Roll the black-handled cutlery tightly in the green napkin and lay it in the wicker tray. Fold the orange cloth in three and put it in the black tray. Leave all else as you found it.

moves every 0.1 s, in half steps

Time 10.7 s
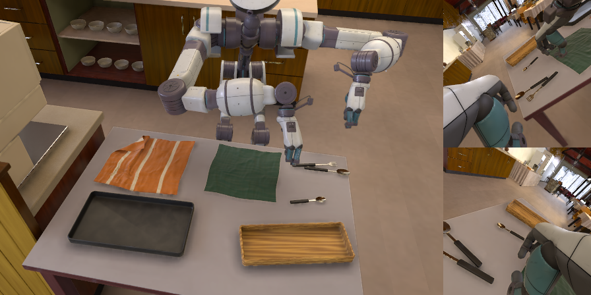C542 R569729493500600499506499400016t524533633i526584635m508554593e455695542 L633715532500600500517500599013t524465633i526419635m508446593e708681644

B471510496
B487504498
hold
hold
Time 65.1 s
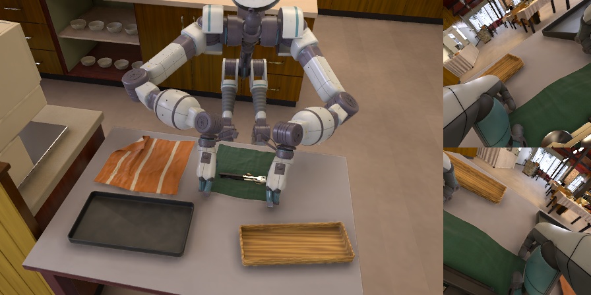C542 R491747467500600500481500402019t524531633i525586635m509554593e412701573 L550748456500600500519500598020t524470633i525414635m508446593e635719562

L500506500
hold
Li500501501
Rt501499500
Rt501501500i500499501 Lt500499500
R501508504t500505500i500496501 L501506504t500496500i500504500
R502506508 L502506508i500505500
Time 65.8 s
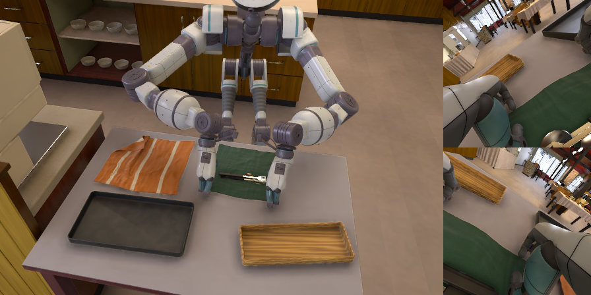C542 R491747467500600499481499402018t524532633i525585635m509554593e412701573 L550748456500600500519500598018t524468633i525414635m508446593e635719562

R504506516i501495500 L503506514t500496500
R502506518i500495500 L502504518i501504501
R502506516t500501500 L502504516i501504501
R501506512t500501500i500496501 L503506512t500499501i501504501
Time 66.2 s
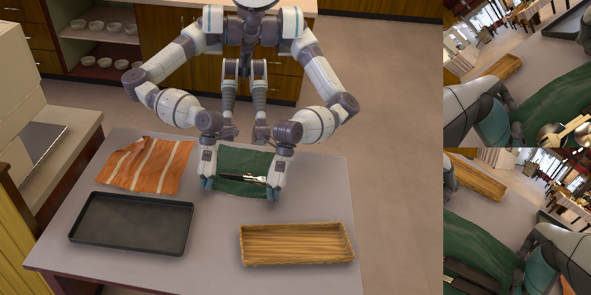C542 R492747470500600500481500402010t524536633i526580634m509554593e411701574 L551748459500600500519500598012t524464633i526419635m508446593e637720563

Rt500502500i500496501 Lt500498500i500505500
Ri500496501 Lt500497500i500505500
R500506502t500503500i500496500 Lt500497500i500505500
Rt500503500i500496500 Li501504500
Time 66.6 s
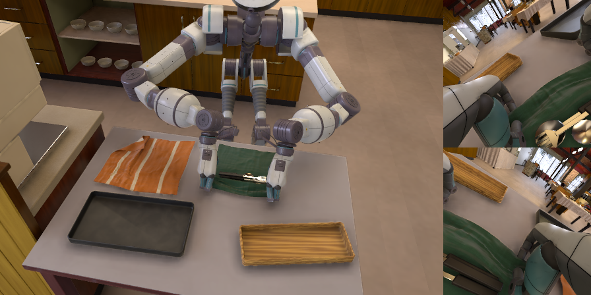C542 R492747471500600500481500402006t524539633i527576635m509554593e411701574 L551748460500600500519500598006t524462633i527425635m508446593e637720564

Rt500503501i500496501 Lt500497501i501504501
Rt500503501i500496501 Lt500497501i501504501
Rt500503500i500496501 Lt500496500i500504500
Rt500504500i500495500 Lt500496500i500505500
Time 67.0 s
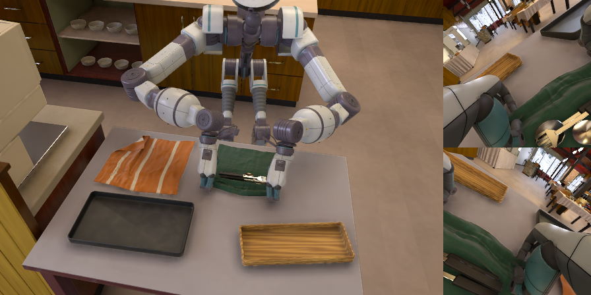C542 R492747471500600500481500402000t524542633i527571635m509554593e411701574 L551748460500600500519500598000t524458633i528430635m508446593e637720564

Rt500504500i500495500 Lt500496500i500505500
Rt500504500 Lt500496500
Rt500504500i500496500 Lt500496500i501504500
R500504500t500504500i500496500 L500504500t500496500i501504500
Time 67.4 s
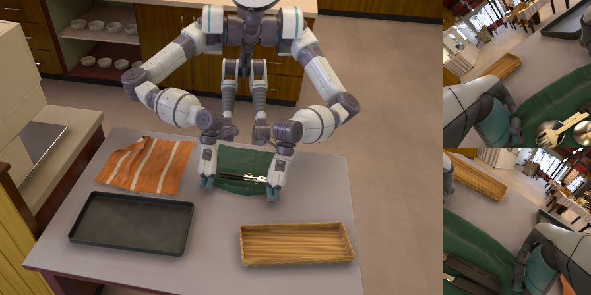C542 R492747471500600500481500402000t524546633i528567635m509554593e411701574 L551748460500600500519500598000t524454633i528434635m508446593e637720564

R501498504t500504500 L501498504t500499500
R500490508t500501499i500499499 L502490508t500498499i500502499m500500499
R501480514500500500500t501504498i501496498m500500498 L503478514t500495497i500505497m500500497
R503468520t501507496i501493496m500499496 L505468519t501491496i501507496m500501496
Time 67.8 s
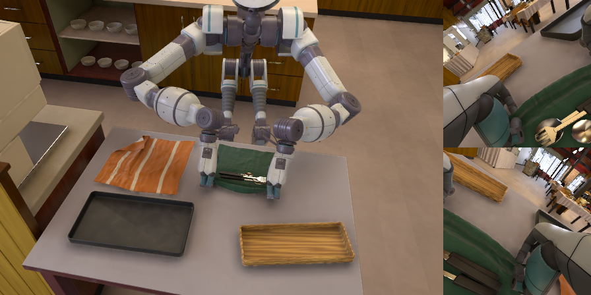C542 R492745473500600500481500402000t524547634i528567636m509554592e410700574 L551746461500600500519500598000t524455634i528435636m508446592e639720564

R503472520t501508496i501492496 L503472520m500500496
R504482516m500500496 L501482514m500500496
R502494508m500500496 L501492506i501507496m500500496
R500498502m500500496 L502498501m500500496
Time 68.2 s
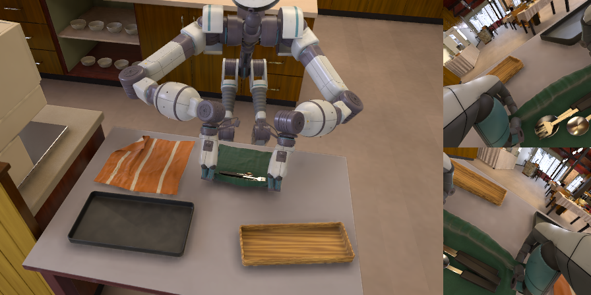C542 R493741476500600500481500402000t524547634i528566636m509554587e409699575 L552741465500600500519500598000t524454634i528435636m509446587e640719564

Rm500500496 Lm500500496
Rm500500496 Lm500500496
Rm500500496 Lm500500496
R500500502502500500500m500500497 L501498504502500500500m500500496
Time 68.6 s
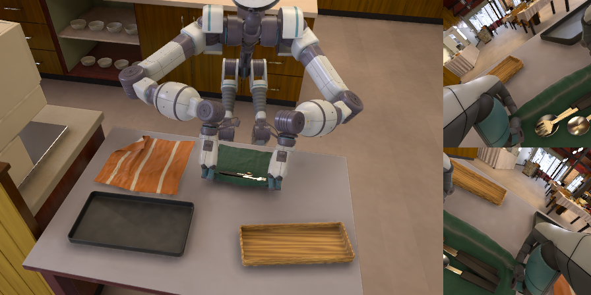C542 R493740476500600500481500402000t524547634i528566636m509554582e409698575 L552741465500600500519500598000t524454634i528435636m509446582e640719564

R501498506506500499500m500501497 L500496510506500499500m500499497
R503498514508500498500 L503496522508500498500
R504500526506500499500m500502498 L506500533506500499500m500499499e516496506
R505500530504500499500 L509504537504500499500
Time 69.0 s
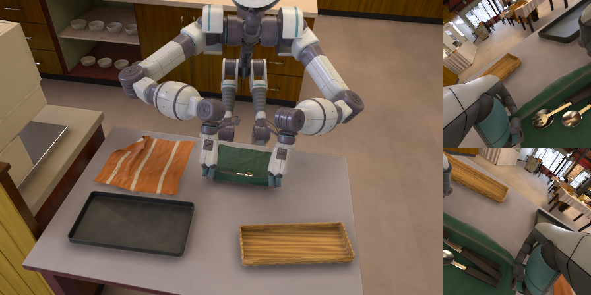C542 R494740479501600504481504402000t524547634i528566636m509555579e408698575 L553741469501600504519496598000t524454634i528435636m509445579e642718565

R504500526 L507504529
R504502516 L502502516
L499502506
R500502500
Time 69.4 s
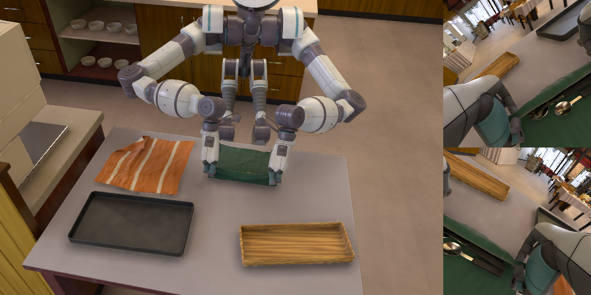C542 R494740483501600505481505402000t524547634i528566636m509556578e407698576 L554741474501600505519495598000t524454634i528435636m509444579e644719566

R500500500
hold
hold
R500498500t501503498i501499498m500499503 Lt500497497i500501497m500501503
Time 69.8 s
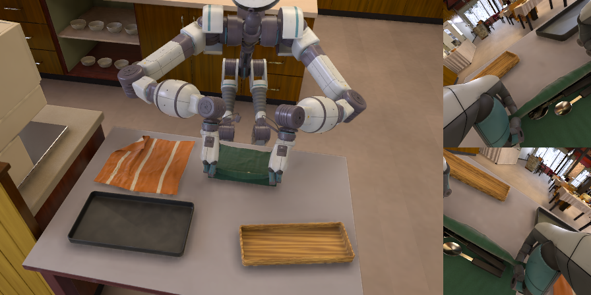C542 R494740483501600505481505402000t524547634i528566636m509556578e407698576 L554741474501600505519495598000t524454634i528435636m509444579e644719566

Rt500493499i499509499m500498509 L500498500t500506499i499490499m500500507
Rt500486501i498516500m500499509 Lt500513501i498483500m500503510
Rt500485502i498516500m500500508 Lt500514503i498483501m500500507
Rt500491501m500500507 Lt500509501m500500507
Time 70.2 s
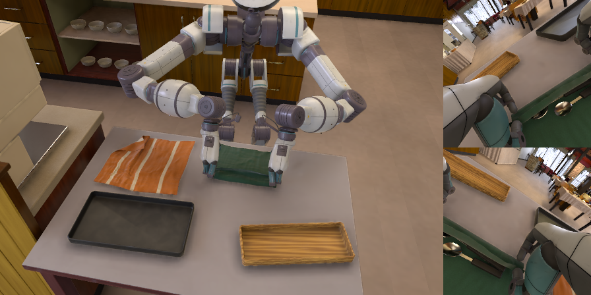C542 R494740483501600505481505402011t524535634i526580635m509554588e407698576 L554741474501600505519495598011t524464634i526420635m509447588e644719566

R500500502t500497499i499504500 Lt500503499m500499505
R503500512 L502500510
R503498522 L505498521
R505496528 L507496529
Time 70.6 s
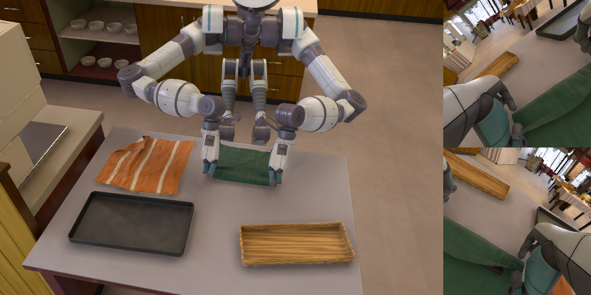C542 R495740485501600505481505402016t524533633i525584635m509554593e406698577 L554741476501600505519495598016t524467633i526416635m509446593e646719567

R504494526 L505494528
R502490516 L502490516
R500482508 L502484508
R501472520 L504474517
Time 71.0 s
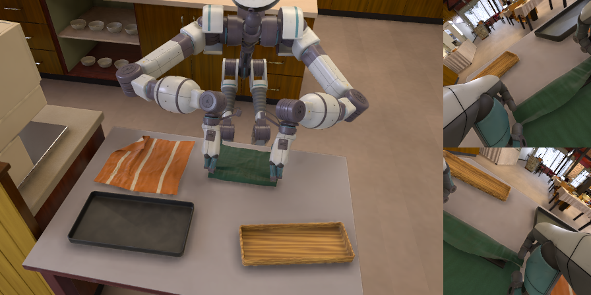C542 R495738489501600505481505402016t524533633i525584635m509554593e405697578 L555738480501600505519495598016t524467633i526416635m509446593e648719568

R503468545498500500500 L512468538498500500500
R506472581494500501500 L523472575496500501500e551496531
R509484613492500502500 L532484603492500502500e570504551
R509494630493500504500 L537494618490500502500e577510563
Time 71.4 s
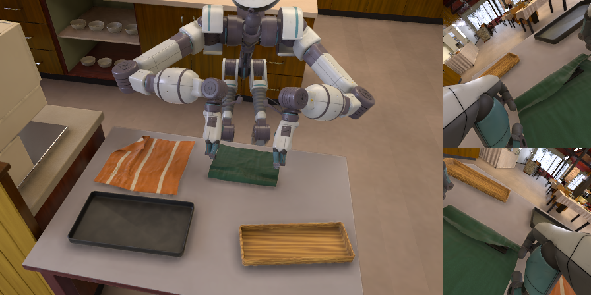C542 R497732505501600501481501402016t524533633i525584635m509554593e399696583 L559733494500600501519499598016t524467633i526416635m509446593e658719575

R508498626493500504500 L535500617492500502500e574512566
R506502599494500501500 L529504592494500501500e557506554
R504504565496500501500 L517502562496500501500
R501504531 L507502529
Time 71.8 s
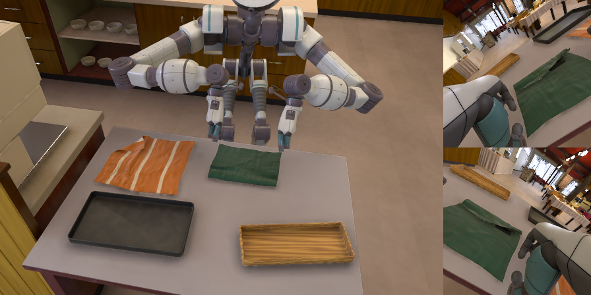C542 R498732526500600494481494402016t524532633i525584635m509554593e394696590 L565733513499600494519506598016t524467633i526416635m509446593e670721587

R500502508
hold
hold
R505508497t500498500i500502500 L496508499t500502500i500499500
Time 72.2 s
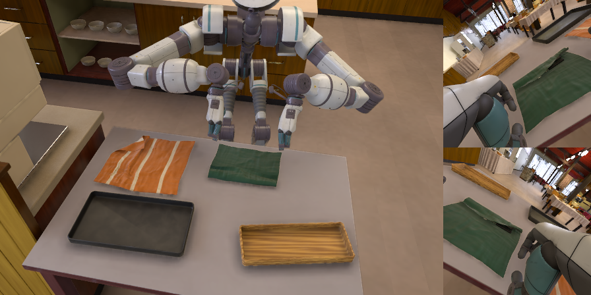C542 R498732527499600495481495402016t524532633i525584635m509554593e394696590 L566733514499600495519505598016t524467633i526416635m509446593e671720587

R513518493 L491518496i500498500
R519532487 L485534489t500502500
R523542484 L482542486
R523546484 L483546490
